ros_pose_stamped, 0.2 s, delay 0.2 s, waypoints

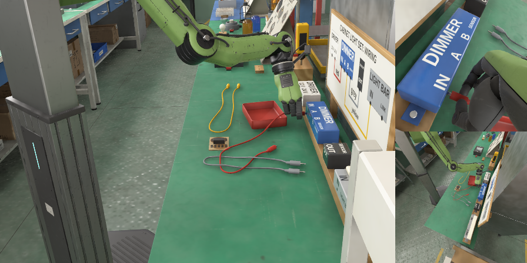R 435 -492 32, 26 -6 -96, -76 -63 -17, 0, tips 17 36 106, 19 56 108, 7 45 63, -10 43 56. Base. Camera -603 -1134 553, 63 65 -42, 70 -71 -6
pose: {position: {x: 0.4351, y: -0.4925, z: 0.0323}, orientation: {x: -0.893, y: 0.429, z: -0.133, w: 0.031}}
gripper: {position: 0.0000}
thumb: {thumb_x: 0.0170, thumb_y: 0.0358, thumb_z: 0.1057}
index: {index_x: 0.0188, index_y: 0.0561, index_z: 0.1077}
middle: {middle_x: 0.0066, middle_y: 0.0445, middle_z: 0.0628}
ring: {ring_x: -0.0103, ring_y: 0.0431, ring_z: 0.0555}
base: {forward: 0.0000, left: 0.0000, turn_left: 0.000}

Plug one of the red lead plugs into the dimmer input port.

pose: {position: {x: 0.4457, y: -0.4990, z: 0.0353}, orientation: {x: -0.893, y: 0.428, z: -0.134, w: 0.030}}
gripper: {position: 0.0013}
thumb: {thumb_x: 0.0193, thumb_y: 0.0527, thumb_z: 0.0964}
index: {index_x: 0.0227, index_y: 0.0376, index_z: 0.0941}
middle: {middle_x: 0.0066, middle_y: 0.0441, middle_z: 0.0630}
ring: {ring_x: -0.0102, ring_y: 0.0432, ring_z: 0.0555}
